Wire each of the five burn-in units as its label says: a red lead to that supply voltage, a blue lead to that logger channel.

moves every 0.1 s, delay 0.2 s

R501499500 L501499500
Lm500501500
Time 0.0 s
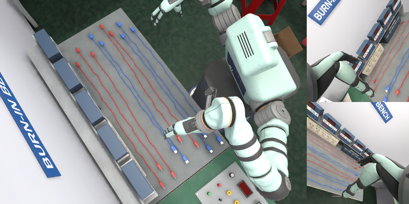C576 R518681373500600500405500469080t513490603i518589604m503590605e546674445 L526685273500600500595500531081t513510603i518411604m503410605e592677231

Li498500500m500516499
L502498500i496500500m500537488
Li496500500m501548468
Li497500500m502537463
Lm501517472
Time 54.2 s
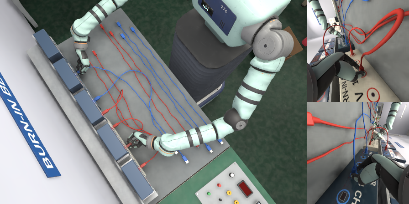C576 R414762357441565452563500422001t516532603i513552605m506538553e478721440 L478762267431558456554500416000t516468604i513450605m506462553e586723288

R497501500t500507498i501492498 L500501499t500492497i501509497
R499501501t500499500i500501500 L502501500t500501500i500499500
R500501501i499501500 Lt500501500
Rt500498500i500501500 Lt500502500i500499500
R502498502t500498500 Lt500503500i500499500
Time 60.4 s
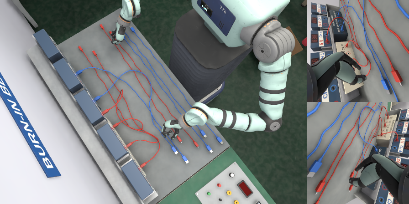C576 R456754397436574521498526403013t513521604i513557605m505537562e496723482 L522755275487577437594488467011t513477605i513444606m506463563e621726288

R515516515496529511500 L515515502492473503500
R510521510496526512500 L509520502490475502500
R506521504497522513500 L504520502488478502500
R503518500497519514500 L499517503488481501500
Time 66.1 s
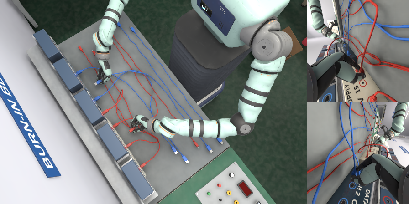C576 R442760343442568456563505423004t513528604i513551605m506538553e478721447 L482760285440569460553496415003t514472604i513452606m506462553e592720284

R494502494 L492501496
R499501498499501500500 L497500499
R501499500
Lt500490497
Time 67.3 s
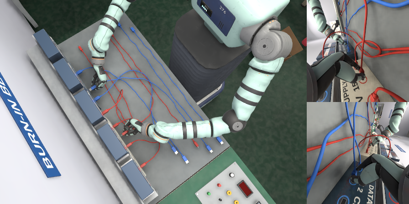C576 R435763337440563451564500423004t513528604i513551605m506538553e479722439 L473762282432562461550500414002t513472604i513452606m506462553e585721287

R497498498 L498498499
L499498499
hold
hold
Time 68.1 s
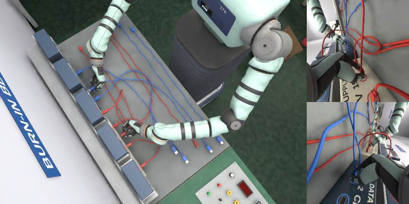C576 R433762336440563450564500423004t514528604i513550605m506538553e479722437 L472762280432562461550500414002t514471604i513452605m506462553e583721287

R494499497t503528486i506472485 L496499496
R493499497t502527487m500501499 L495500495i506530482m500500499
R492500496 L494500495
R491500496 L494500495500500500500
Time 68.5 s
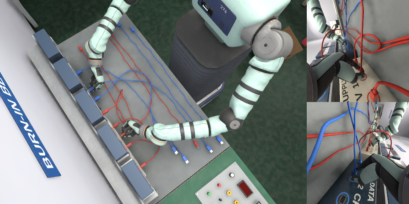C576 R432762335441563450564500423001t515530603i513550605m506537553e479721434 L471762280432562461550500413000t514470604i514452605m506463554e581721288

R491500497 L495500495
R492500498 L496500495
hold
hold
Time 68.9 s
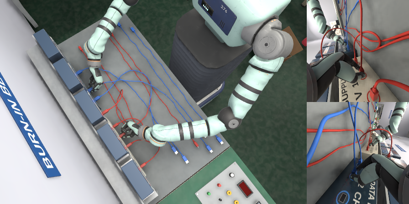C576 R431762334441563450564500423001t516530603i513551605m506538553e479721432 L470762279432562461550500413000t514470604i514452605m506463553e579721288

R497500500t499520491i504477489 L499500498t501478490i504524488
R500500502t499507498i501492498 L502500500t500492498i501509497
R500501502t500499500i500501500 L502500501t500501500i500499500
R501500502 L502500501i500499500
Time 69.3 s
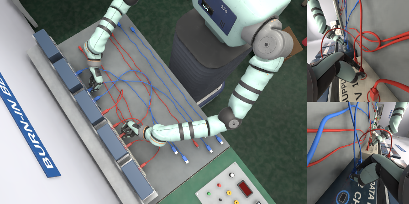C576 R431762334441563450564500423002t515530603i514551605m506538553e479721433 L470762279432562461550500413000t514470604i514452606m506463553e580721288

R501499502t501498500i500501500 L503500501t501502500i500499500
R503498503t501498500i500501500 L504498502t501502500i500499500
R510493508502498501500t500496500i500502499 L511492507499501499500t501506500i500495499m500500502
R519487515504497502500t500497500 L521487513498503497500t499506500i499493499m500502503
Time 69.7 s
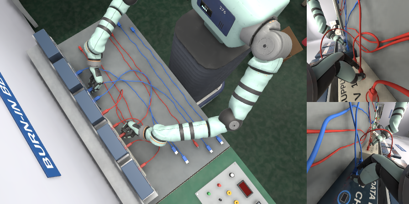C576 R431763335440563451564500423005t516529603i513555606m506538553e478721434 L471763279432562461550500413004t514472604i513449606m506463553e581721288

R525483526508498504500 L532484513495501494500t499504500m500500504
R526483536512500506500t499497500i500501500m500499502 L541483510493498491500i500498500m500500505
R524487546512507506500t498497501m500499505 L546487505495492491500i500501500m500500505e536495489
R521491551509515504500t498496501m500498506 L547491498496485493500m499500505e537504498
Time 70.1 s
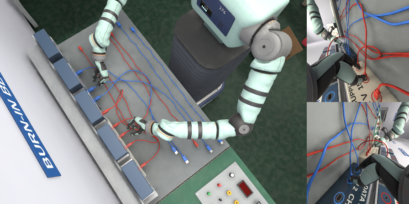C576 R439758343439565455565510425009t516526603i513556605m506538553e477719444 L482758283436564458549492413012t514477604i513442605m506464556e590719283

R517495553505519502500t498497501m500499506e521511541 L546493493497480494500m499500502e535508504
R514496552503522501500i500501500m500500505e527514537 L544495491499478495500t499500500m500500502
R513497552502524501500e529515533 L543497491500477497500
R512498552501525501500e532515531 L543497490500476498500
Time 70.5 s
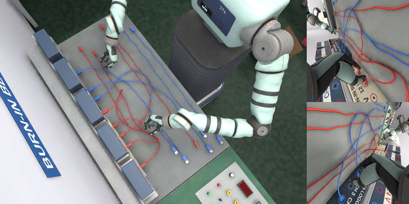C576 R446755363429565474550521416012t514522604i513557605m506536558e481719463 L500755282452567444563482425012t513478604i513444605m505464561e606719281

R512499551500526501500m500500501 L543498490500475498500
R511500551499528501500 L543499490500474499500
R510501550498529501500 L544500490500472501500
R508501549497530502500 L543501490499471502500
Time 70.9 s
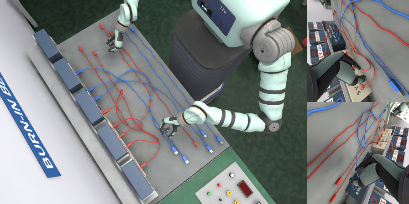C576 R452755389424565506512522403013t513521604i513558605m506536562e495725477 L521754277480569431587480454012t513478604i513444605m506464562e620723286

R508502548497531503500 L542502490499470502500
R509504547496531504500 L540503490498469503500
R511507544496529504500 L536505491497470504500
R512509540496527505500 L531508493496472505500
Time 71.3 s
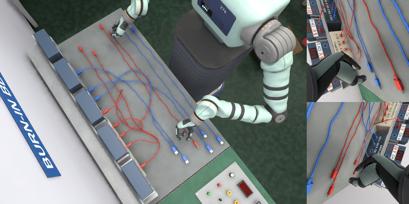C576 R455755408430564531474518405013t513521604i513558605m506536562e513732485 L538755273504569428598483489012t513478604i513444605m506464562e630730296

R510513530496524505500 L523514495495475505500
R507518519496520506500 L515519497493478504500
R503518509497516506500 L507519499492481504500
R501514502497513505500 L501515500492484504500
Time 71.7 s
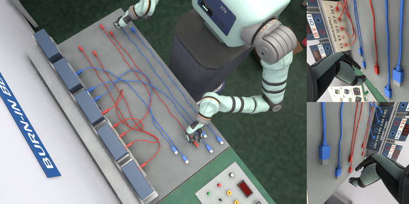C576 R461761426444563553436507424013t513521604i513558605m506536562e533737485 L553760270531566432594492534012t513478604i513444605m506464562e633738310

R501508500498508503500 L500508500495491502500
L500502501
hold
hold
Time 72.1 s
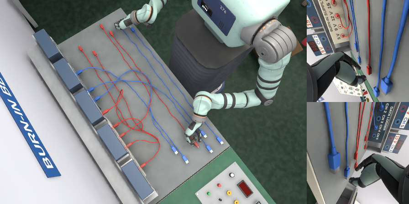C576 R461766427449562560424500435013t513521604i513558605m506536562e540742479 L554766269540562433586500551012t513478604i513444605m506464562e629744319

R500502501 L501503500500501500500
R500506501500499500500 L501507499500502500500
R500508500 L501508499
R500508500t500503500i500499500 L501508500500501500500t500499500i500502500
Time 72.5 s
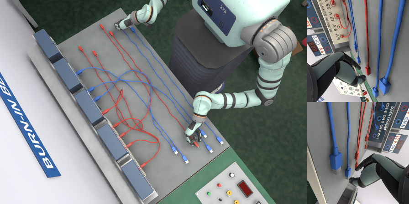C576 R461767428449562559424500435013t513521604i513558605m506536562e540742479 L554767269540562432586500550012t513478604i513444605m506464562e629744319

R500506500t500505500i500497500 L501506500t500496500i500504500
R501504500 L500504500i500504500
R501502501t500504500i500497500 L500502501i500505500
R500501501t500504500i500497500 Lt500497500i500505500
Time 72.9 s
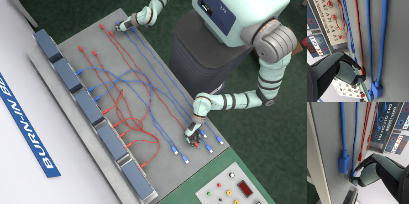C576 R461770427448562559425500434011t513523604i513557605m506536562e540741479 L554770269539561431587500549010t513477604i513445605m506464562e630743318

Rt500504500i500497500 L501500500i501505500
Rt499504500i500496500 Lt500497500i501505500
Ri500498500 Lt500501500i500502499
Rt500503499i500497499 Lt500496499i500505498
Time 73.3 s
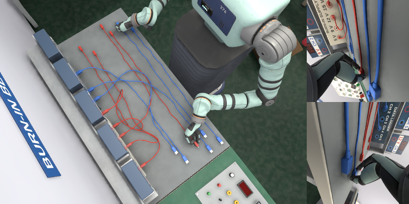C576 R461772427448562559425500434004t513528605i513554605m506536562e540741479 L554771269539561431587500549004t513473604i513451606m506464562e630743318

R501496500501499499500t501507497i501493498m500500498 L500496500501501500500t501492498i501509497m500500498
R500485500502496494500t501510496i501491497m500500497 L500485500505504498500t501490497i501509497m500500497
R498473499502492489500t501509497e485496505 L499473500509508496500e501495488
R493471492503484487500m500500497e472492509 L493471500510515495500m500500497e502489478
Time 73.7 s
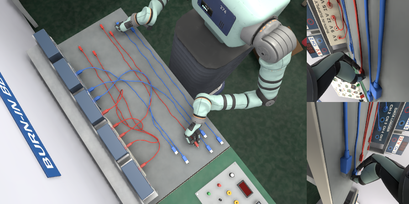C576 R461771427449562559426502433003t513529604i513553605m506536561e540741479 L554770269538562432588498548002t513473604i513452605m506464561e631743318

R487474485504477488500m500500497 L485475499510523495500m500500497
R483481480504472490500 L479481499509527494500
R481487477504470491500m500500497 L476486498507530495500m500500497
R480490477504470493500 L475491498506530496500
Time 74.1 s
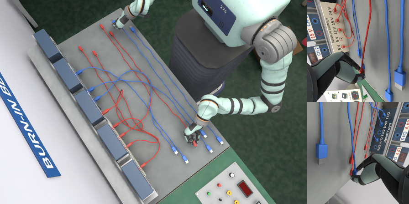C576 R458761424447568551443516419002t513529604i513552605m506537558e529738483 L550761269528569433595487527002t513472604i513452605m506464558e632738309

R481493477504471495500m500500498 L475493498505530496500t501492498m500500497
R481495477503472496500 L474495498504529497500
R479496476501472497500m500501498 L473496498503528498500
R478497475500473498500 L472497498502528499500m500499499
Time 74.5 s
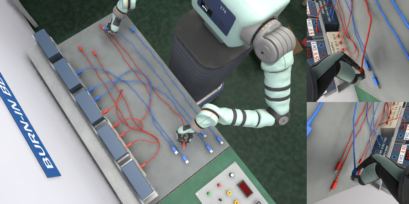C576 R448757411435572527491528404002t513529604i513552605m506537555e508727487 L537757268500574433595478477002t513472604i513452605m506463554e631727293

R476499474499474498500e470483488 L471499498502528500500
R474500471497474499500e472489481 L468500497502527502500
R472501469496475500500e473492476 L466501496501526503500
R470503468495477499500e475498468 L464503495501524504500
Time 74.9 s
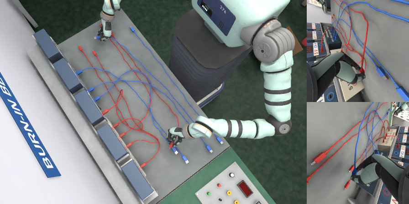C576 R438756399432574500531528409003t513529604i513552605m506538553e493717485 L523756268475576440577478440003t513473604i513453605m506463553e624717282

R468505467492479499500 L462504494502522506500
R469507468486484499500 L462506492503516512500
R472509471481491499500 L464508491504510517500
R476509477483498499500 L470508490503503515500
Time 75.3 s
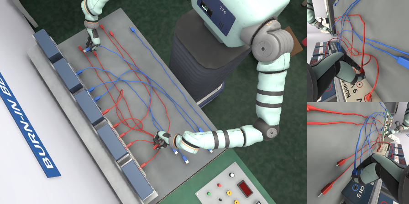C576 R426758385437573474557521421003t513529604i513552605m506538553e483716472 L508758266453575453555483418003t513473604i513453605m506463553e611714278

R480508482487502500500 L476506490502498511500
R486506488492503500500 L483504492501498507500
R491504492 L489503495500498504500
R496501496499502500500
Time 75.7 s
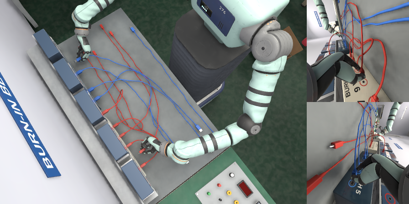C576 R414762373441565452563500422003t513529604i513552605m506538553e481723456 L492762261435565461551499414003t513473604i513453605m506463553e599722283

L500499500
hold
hold
R498499499501497500500 L499499499499499501500
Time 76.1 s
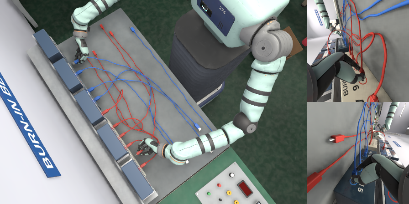C576 R412762372440564452561498421003t513529604i513552605m506538553e481723452 L490762260434563460552500415003t513473604i513453605m506463553e596723285

R496499498502495499500 L497499497498499502500
R496498497 L497498497
R497498498 L497498498
R498498498 L497498498
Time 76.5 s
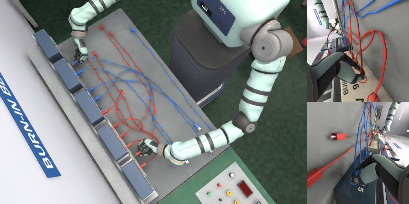C576 R411763371442565451564499423003t513529604i513552605m506538553e480722450 L489762259433562458553500415003t513473604i513453605m506463553e595723285

R498498498 L498498498
hold
L499498499
hold
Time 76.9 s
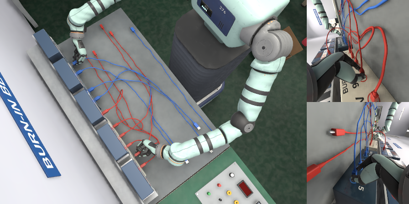C576 R410763370442565451564499423003t513529604i513552605m506538553e478721447 L488762258433562458553500415003t513473604i513453605m506463553e594723285

hold
R498499499t501511497i502489497 L499500499t501488496i502510496
R497499498t502520492i504480492m500500501 L498500498t503479491i504519491m500500501
R496499498t503529486i506472485 L497500497t504470485i506528484
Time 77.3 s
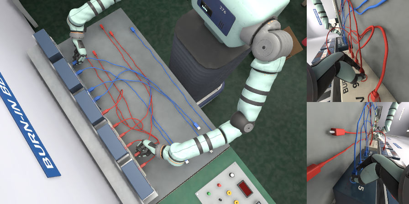C576 R410763370442565451564499423003t513529604i513552605m506538553e478721447 L488762258433562458553500415003t513472604i513453605m506463553e593723285

R495499497i503471485 L496499497
R495500496i500471484m500500499 L496500496m500500499
R494500496i504472485 L496500495t502472486
R493499496t503528485 L495500494
